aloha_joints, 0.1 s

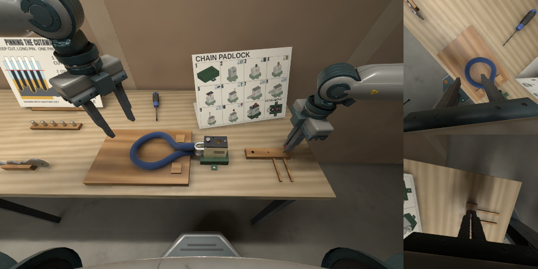R joints 117 61 -123 131 -86 75 -26, 455 -318 62, 0 0 -100, -100 -3 0, 5. L joints 125 51 -106 131 -66 85 -45, 431 231 203, 0 0 -100, 86 -51 0, 62. Torso joints 637. Base. Head 0 50. Camera 132 0 518, 64 0 -77, 0 -100 0
[2.189, 0.885, -1.847, 2.282, -1.146, 1.488, -0.783, 0.48, 2.050, 1.060, -2.139, 2.278, -1.495, 1.316, -0.455, 0.04, 0.637, 0.000, 0.000, 0.000, 0.000, 0.873]

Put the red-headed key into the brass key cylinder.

[2.188, 0.886, -1.847, 2.283, -1.149, 1.487, -0.783, 0.48, 2.095, 1.039, -2.115, 2.278, -1.432, 1.346, -0.446, 0.00, 0.638, 0.000, 0.000, 0.000, 0.000, 0.873]
